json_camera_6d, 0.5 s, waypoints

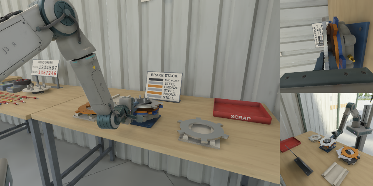R -18 60 784, 42 -16 89, -3 98 19, 12. Base. Camera 370, -2 -96 -27
{"arm": {"position": [-0.018, 0.060, 0.784], "rotation": [0.906, 0.104, -0.410, -0.027, 0.982, 0.188], "gripper": 0.012}, "base": [0.000, 0.000, 0.000]}

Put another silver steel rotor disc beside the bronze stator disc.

{"arm": {"position": [-0.018, 0.059, 0.783], "rotation": [0.906, 0.102, -0.410, -0.003, 0.972, 0.235], "gripper": 0.000}, "base": [0.000, 0.000, 0.000]}
